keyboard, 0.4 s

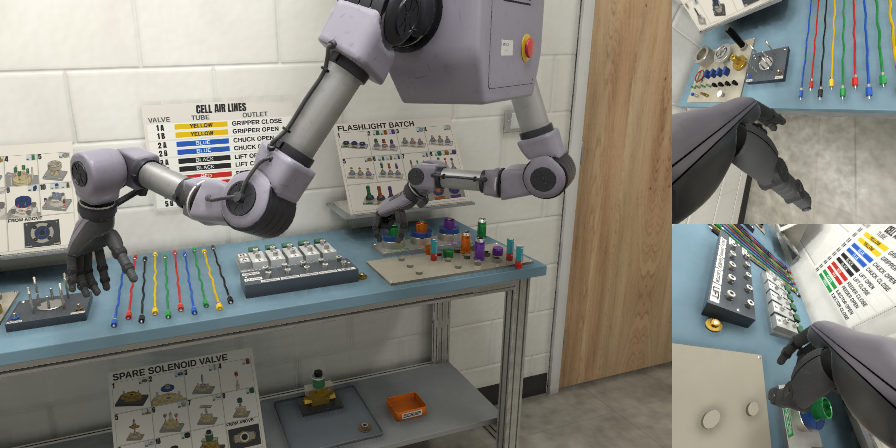R 134 465 1453, -3 98 18, -95 -8 29, 21, tips 15 21 124, 23 72 126, 5 43 74, -11 40 66, -27 38 59. L -431 380 963, 32 93 -19, 78 -37 -51, 96, tips 15 12 123, 26 -105 124, 5 -106 125, -16 -106 122, -40 -102 103. Base. Camera 1402, -1 28 96, 100 3 0

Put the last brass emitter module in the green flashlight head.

R> a22 f8 s28 i4 q28 j1 x1
